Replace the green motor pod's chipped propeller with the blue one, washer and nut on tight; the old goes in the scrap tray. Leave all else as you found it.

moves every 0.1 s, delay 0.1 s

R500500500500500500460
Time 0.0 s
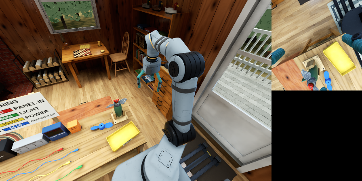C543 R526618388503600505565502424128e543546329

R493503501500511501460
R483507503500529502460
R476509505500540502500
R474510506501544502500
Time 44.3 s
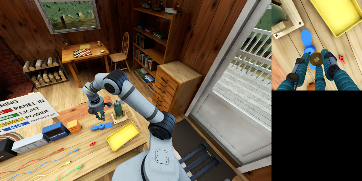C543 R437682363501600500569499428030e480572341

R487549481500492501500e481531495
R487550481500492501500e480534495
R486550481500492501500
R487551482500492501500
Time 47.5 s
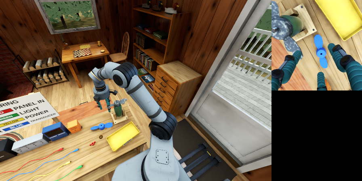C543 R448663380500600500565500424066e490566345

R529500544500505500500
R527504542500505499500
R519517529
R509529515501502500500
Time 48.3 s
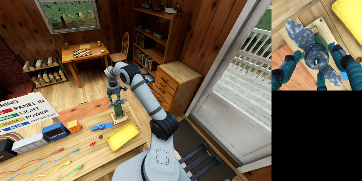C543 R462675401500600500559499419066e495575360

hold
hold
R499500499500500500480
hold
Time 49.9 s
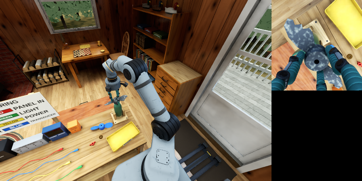C543 R464658392499600501561501421052e501564351

R514510453499495499500
R513520456499495500500
R511530462498495500500
R509538469498495500500
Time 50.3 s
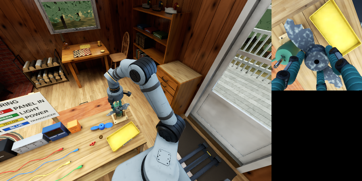C543 R470664372500600501567501425052e508557340

R507544477499496500500
R506547480500496500500e489520501
R505547481500496500500e487525502
R506547480500496500500
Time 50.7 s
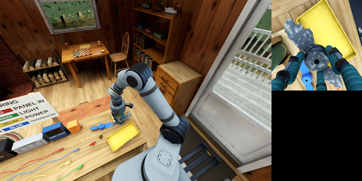C544 R473681362500600500571500430052e505563338

R506547481
R505546482
R503541487
R502533493
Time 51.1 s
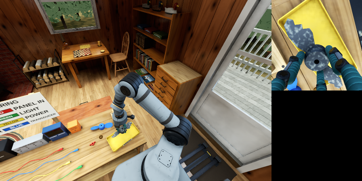C543 R476704353501600500573500432052e497575339

R501519497
hold
hold
R501499500
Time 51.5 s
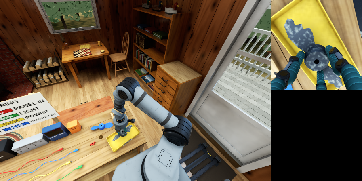C543 R476711352500600500573500432052e493582340

hold
hold
R498513501
R496524502500499500500
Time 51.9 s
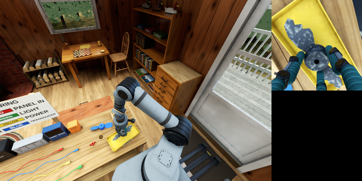C543 R476712352500600500573500432052e493582341

R496525503
R498518502
R500512500
R500508500
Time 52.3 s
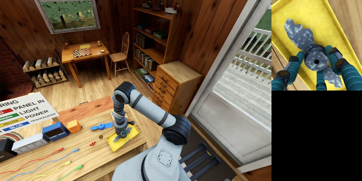C544 R475722353500600500574500433052e489591343

R500504500
hold
hold
R500503500500500500516
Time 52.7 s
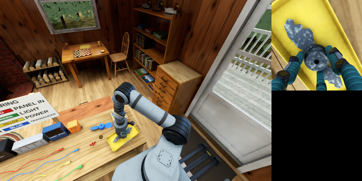C543 R475722353500600500574500433052e489592344

R500502500
R500501500
R500496500
R501483500
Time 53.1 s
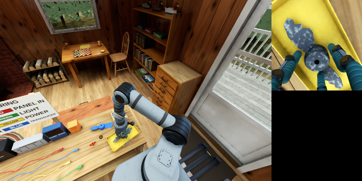C544 R475723353500600500574500433069e489592343

R498472500e510478493
R488468501500503500500
R477471502500506500500
R463483503500508500500
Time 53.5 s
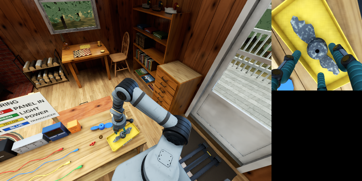C543 R471711353499600500572501431069e491584341

R454495505499510499500
R450500509500511499500
R451500513500511500500
R453500518500511501500
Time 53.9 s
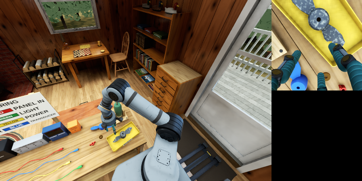C543 R455708356501600500562499422069e482584341

R457500522501511501500
R458500526501511501500
R460501528501510501500
R469506523501508501500
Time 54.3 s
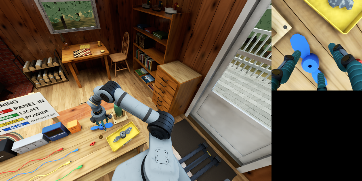C543 R433708366501600499546499411069e470592346

R478510517501505501500
R489507509501503501500
hold
R500500500
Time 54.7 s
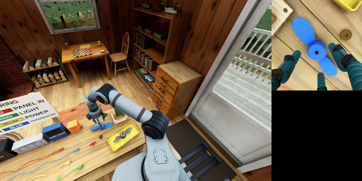C544 R425711372500600500539499408069e464599349

hold
R500503500
R500515500
R500527500e497523502
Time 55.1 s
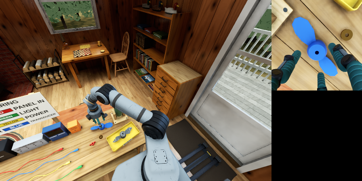C543 R425711372500600500540500408069e464599349

R500528500
R501522500
R500512500
hold
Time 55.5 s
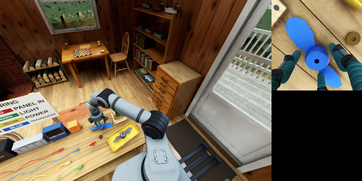C543 R425723372500600500540500408069e462608350

hold
hold
R500500500500500500477
hold
hold
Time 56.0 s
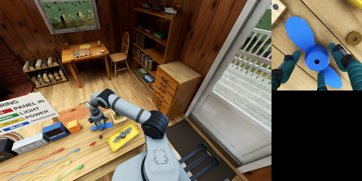C543 R425724372500600500540500408068e462609350

hold
hold
R501498500
R501484500
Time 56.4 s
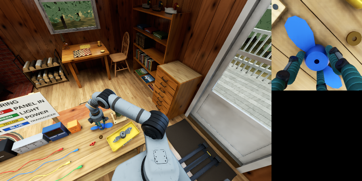C543 R425724372500600500540500408053e462609350

R500468500
R500455499
R500449499500500499504
R500448499
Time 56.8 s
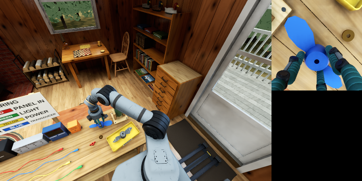C543 R425711372499600501540501408053e464599349

R501448499499500499500
R500448500499498499500
R500448500499497499500
R501448500500496500500e511475494
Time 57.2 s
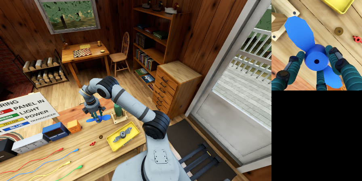C543 R425691372500600500540501408053e469584346

R503448501500496500500
R510451507500495499500
R519457515500495499500
R529470523499495499500
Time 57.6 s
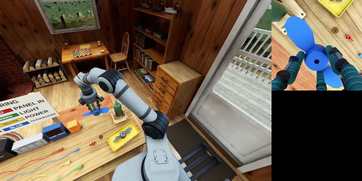C543 R427666374500600501547501412053e475572344

R537483529499495499500
R541493532500496500500
R541498532500496500500
R541500532500496500500
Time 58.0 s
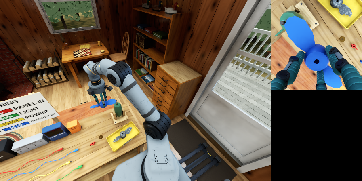C544 R442657385500600500553500415053e485566348

R540500531500496500500
R533505525501497500500
R524510518501498499500
R512508509
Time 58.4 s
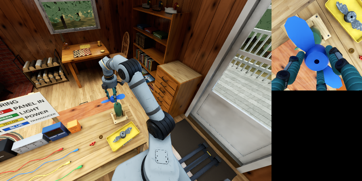C544 R458658398499600500558500418053e495566355

hold
hold
hold
R500503500
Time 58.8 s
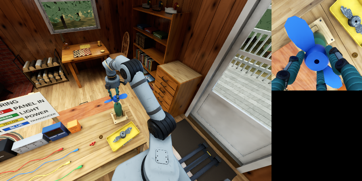C543 R462660400500600500559500419053e497567356

R500507500
R499508500
R499507500
hold
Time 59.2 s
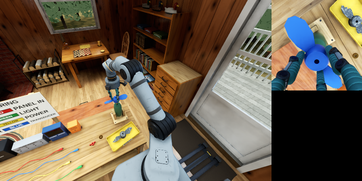C544 R461662400500600500559500419053e496568357

hold
R500500500
hold
R500502500
R500511500
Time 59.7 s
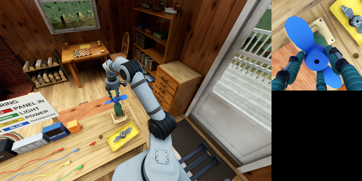C543 R461663400500600500559500419053e496569357

R500520500
R500521500e499512505
R500517500
R500512500
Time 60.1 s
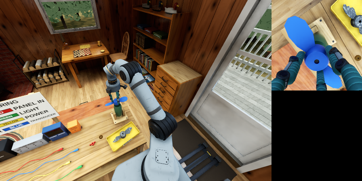C544 R462670400501600500559500419053e496572358

R500509500
R499507500
R500507500
hold
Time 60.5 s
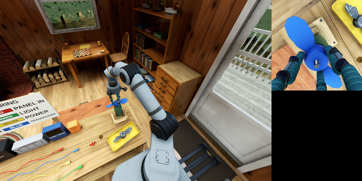C543 R461675401500600500559500419053e495575360

R500503499
hold
R500503500499500500500
hold
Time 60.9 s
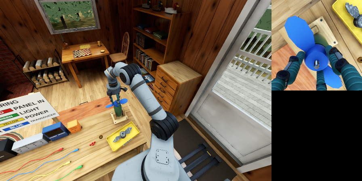C543 R461675401500600501558501419053e495575360

hold
R500502499500500500510
hold
R500500500
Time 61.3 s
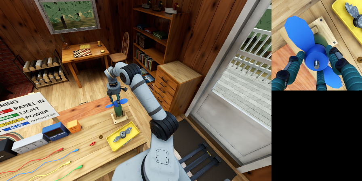C543 R461676401500600500559500419055e495575360

R500498500
R500498500
R500497500
R500486500
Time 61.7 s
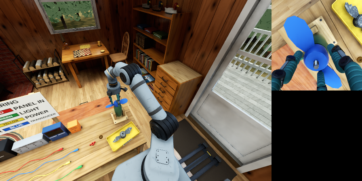C543 R461675400500600500559500419063e495575360

R499474499
R495470492500499500500
R489473483500497499500
R481484471500495499500
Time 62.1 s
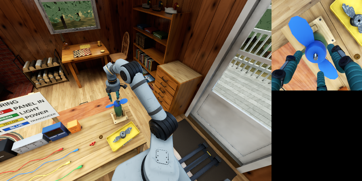C543 R460666399499600500559501419063e496570357

R474496461500494500500
R470503455499493500500
R471506455499492499500
R473514459500492499500
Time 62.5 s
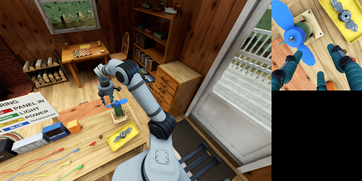C543 R450662384500600500566501425063e491565348

R474523462500491500500
R478532467499491501500e482515490
R482539473499492501500e483519493
R486544478500493501500e481523495
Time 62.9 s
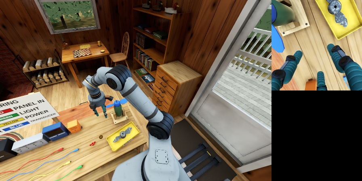C543 R440670368501600501574500433063e483568341

R487546480500493500500
R487548481499493500500
R487548482500493501500
R488548483500493501500
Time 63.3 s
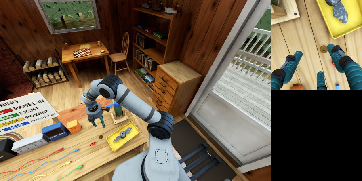C543 R433692357501600500582499443063e473579339

R489546483500493501500
R491542488500494501500
R494535494
R498520498
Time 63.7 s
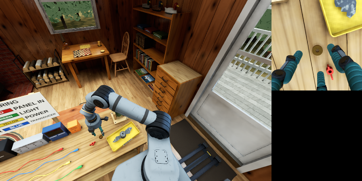C543 R428712350501600500587499451063e463593337

R500506500
hold
hold
R500511501500500500483
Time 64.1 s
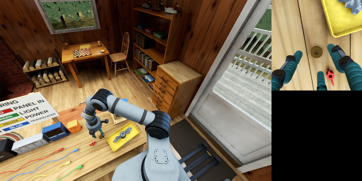C543 R428717350500600500588500452063e462597337

R500521501
R499522501
R499517500
R500512500
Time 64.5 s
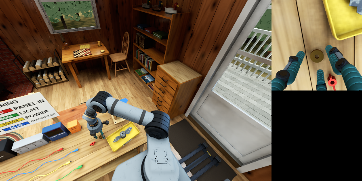C543 R428723350501600500587499452054e460602338

R500507500
R500503500e504504499
hold
hold
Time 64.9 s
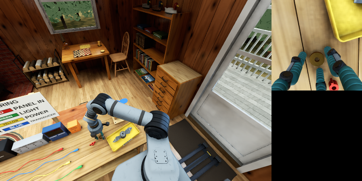C543 R428728350500600500587500452046e460606338

hold
R500501500500499500478
R500500500
hold
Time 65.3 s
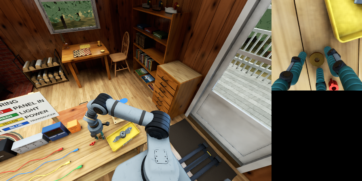C543 R428727350500600500588500452045e460605338

hold
hold
R500498501
R500484501500501500492
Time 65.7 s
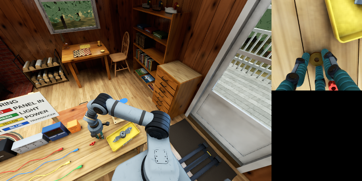C543 R428727350500600500588500452031e460605338

R501468501
R504457504500502500500
R507452508500503500500
R509451513499505499500
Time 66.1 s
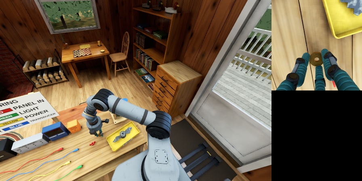C543 R428715351499600501587501451030e464595337

R511453516499507499500
R511454518500507499500
R511454517500507499500
R512453517500507499500
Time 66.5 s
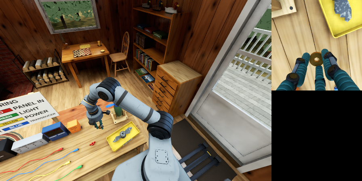C544 R433694357499600500582501443030e473580339

R512453518500507499500
R514455521500507499500
R516458524500508499500
R520465530500508499500
